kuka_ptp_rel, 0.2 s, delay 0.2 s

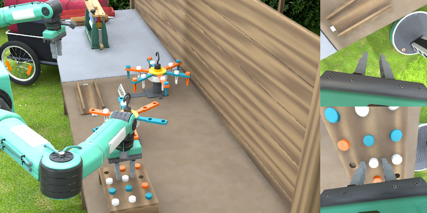R joints 114 79 -122 126 -92 80 -31, 433 -393 88, 1 0 -100, -97 22 -1, 38. L joints 101 71 -80 124 105 -105 5, 439 342 256, 1 -1 -100, -77 -64 0, 28. Torso joints 591. Base. Camera -45 -1518 1038, 42 77 -49, 88 -47 1

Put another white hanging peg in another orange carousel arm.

R: PTP_REL {A1 -0.05, A2 -0.04, A3 -0.03, A4 -0.09, A5 -0.02, A6 -0.07, A7 -0.04}
